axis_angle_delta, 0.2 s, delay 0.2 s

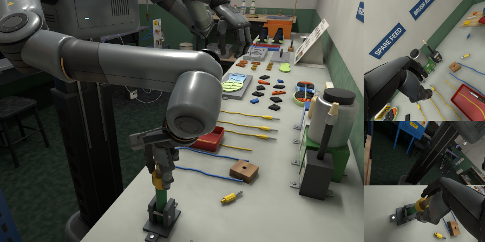R 566 -224 137, 0 -1 -100, -91 42 0, 41, tips 17 18 124, 26 75 125, 6 75 125, -13 40 67. L 470 185 305, 0 0 -100, -100 0 0, 34, tips 17 -22 123, 26 -72 124, 6 -72 124, -13 -40 67. Base. Camera 881 -530 487, -57 68 -46, 76 65 0

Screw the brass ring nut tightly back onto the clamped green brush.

right position: 0.0 -0.2 0.1; rotation: -0.01 0.01 -1.00 5.9; gripper: 1.5; thumb: 0.1 1.3 -0.1; index: -0.1 -1.0 -0.1; middle: 0.0 -1.1 -0.1; ring: 0.0 0.0 0.0
left position: 0.0 0.0 0.0; gripper: 3.4; thumb: 0.0 0.0 0.0; index: 0.0 0.0 0.0; middle: 0.0 0.0 0.0; ring: 0.0 0.0 0.0
